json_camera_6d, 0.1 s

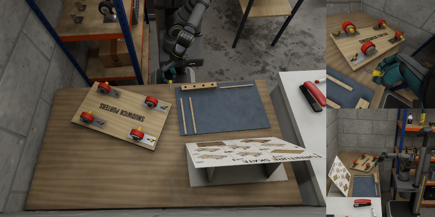R 35 -139 942, 23 76 61, -97 13 20, 15, tips 13 25 105, 20 53 105, 5 51 105. Base. Camera 890, -5 -44 -90
{"arm": {"position": [0.035, -0.139, 0.942], "rotation": [-0.073, 0.642, -0.763, -0.970, 0.133, 0.205], "gripper": 0.015, "thumb": [0.013, 0.025, 0.105], "index": [0.020, 0.053, 0.105], "middle": [0.005, 0.051, 0.105]}, "base": [0.000, 0.000, 0.000]}

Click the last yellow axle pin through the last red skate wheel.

{"arm": {"position": [-0.018, -0.128, 0.954], "rotation": [-0.392, 0.327, -0.860, -0.920, -0.120, 0.373], "gripper": 0.000, "thumb": [0.014, 0.031, 0.103], "index": [0.019, 0.050, 0.104], "middle": [0.005, 0.048, 0.104]}, "base": [0.000, 0.000, 0.000]}
